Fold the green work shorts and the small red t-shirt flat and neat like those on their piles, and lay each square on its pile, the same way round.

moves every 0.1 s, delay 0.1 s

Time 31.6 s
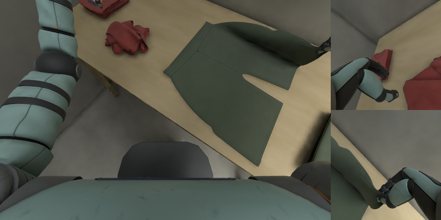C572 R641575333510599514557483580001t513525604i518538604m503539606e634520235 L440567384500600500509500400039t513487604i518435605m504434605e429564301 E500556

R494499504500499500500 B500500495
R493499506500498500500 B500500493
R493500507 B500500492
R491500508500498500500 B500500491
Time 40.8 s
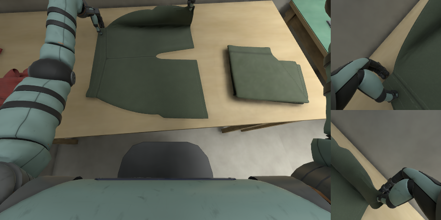C572 R528575391499598517493483598001t513525604i518538604m503539606e575521302 L421601393500600497508497400040t512487604i518435605m504434605e423567298 E500556

Lm500505500
Li500504500m500505500
Li500504500m500505500
Lt500495500i500504500m500505500
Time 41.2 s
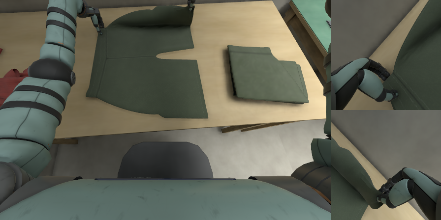C572 R528575391499598517493483598001t513525604i518538604m503539606e575521303 L421601393500600497508497400033t512486604i518440605m504440605e423567298 E500556

Li500504500m500505500
Li500504500m500505500
Lt500499500i500504500m500505500
Li500504500m500505500
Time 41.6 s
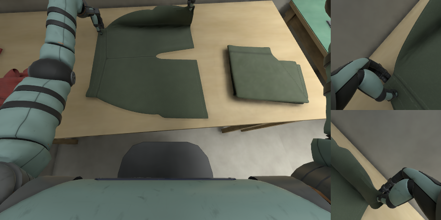C572 R528575391499598517493483598001t513525604i518538604m503539606e575521303 L421601393500600497508497400027t512485605i518445605m504446605e423567298 E500556

Li500504500m500506500
Li500504500m500506500
Li500505500m500506500
Li500505500m500506499
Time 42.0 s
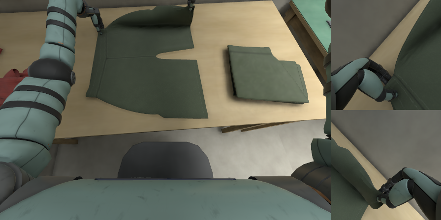C572 R528575391499598517493483598001t513525604i518538604m503539606e575521302 L421601393500600497508497400022t512486604i518449605m504453606e423567298 E500556

Li500505500m500506499
Li500505500m500506499
Li500505500
Li500506499
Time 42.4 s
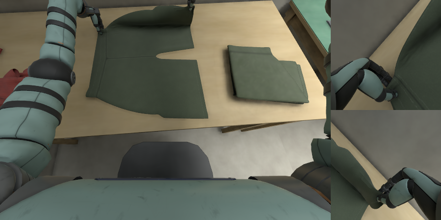C572 R528575391499598517493483598001t513525604i518538604m503539606e575521302 L421601393500600497508497400016t512486604i518455606m504458606e423567298 E500556

Li500506498
Lt502481497i499510496m500506497
Lt503468491i498516492m501510494
Lt505460484i497520488m502513492
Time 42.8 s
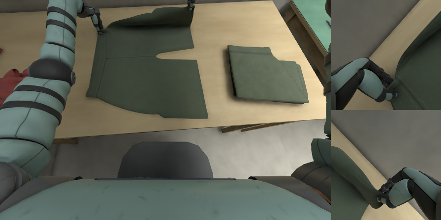C572 R528575391499598517493483598001t513525604i518538604m503539606e575521302 L421601393500600497508497400011t512485605i518462604m503460606e423567298 E500556

Lt504466485i497518489
hold
Lt504467484i497519487
Lt504466484
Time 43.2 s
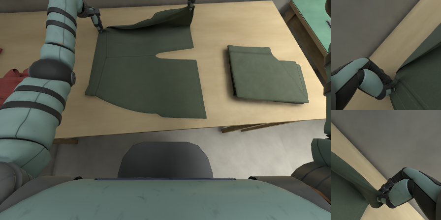C572 R528575391499598517493483598001t513525604i518538604m503539606e575521303 L421601393500600498508498400000t513476604i517465603m503465603e423567298 E500556

hold
Lt504466484
hold
hold
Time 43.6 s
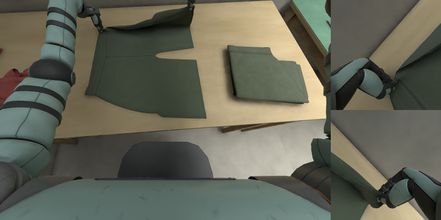C572 R528575391499598517493483598001t513525604i518538604m503539606e575521303 L421601393500600498508498400000t514475604i517464603m503464604e423567298 E500556

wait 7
R500497497501500500500 L500498497501500500500
R501494493 L500492494502500500500
R503490489502500500500 L501484490504500500500
R503487486503500500500 L502479487506500501500
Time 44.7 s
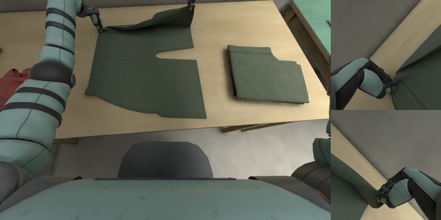C572 R529574390499598518493482598001t513525604i518538604m503539606e577519301 L421599392500600499508499400000t514474604i518463604m503464604e422569297 E500556

R503486484504500500500 L502478484506500501500
R503487484504500500500 L502478482506500500500
R503488483503500501500 L502480480506500500500
R502487482503499501500 L502481479506500500500
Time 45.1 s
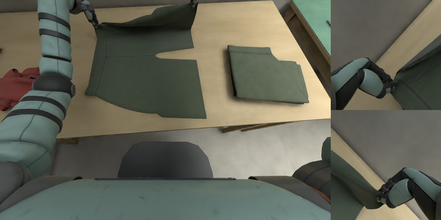C572 R530568384499597524493476597001t513526604i518538604m503540606e583514298 L422590386499600509508509401000t514473603i518463604m503465604e417577291 E500556

R502487482503500500500 L502481478507501501500
R502488482503500500500 L502482476507500501500
R502489481503500500500 L502484475506500500500
R503490481503500500500i496478486e509490491 L502485474506500500500
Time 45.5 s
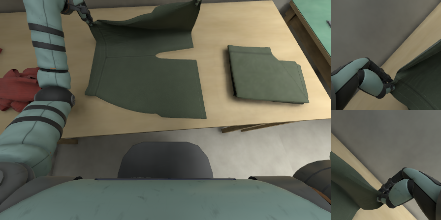C572 R531562376498596529493471595001t513526604i518538604m503540606e589509294 L422581376498598519507520402000t514473603i518462604m503465604e413584285 E500556

R502490482502500500500 L502486474505500500500
R501491483502500500500 L502488475505500500500
R502493486502500500500 L502492480504500500500
R501496490 L502497485502500500500
